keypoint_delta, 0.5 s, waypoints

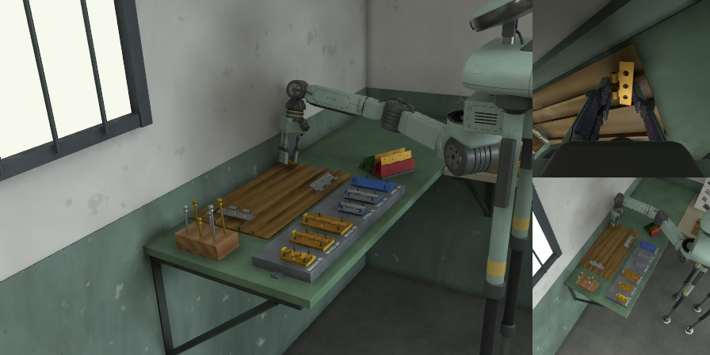R 36 728 1935, -18 97 -18, 84 25 48, 34. Base. Camera 768, -2 38 92, 100 6 0

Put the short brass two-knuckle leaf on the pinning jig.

R500464435511503503493498497 B500500500
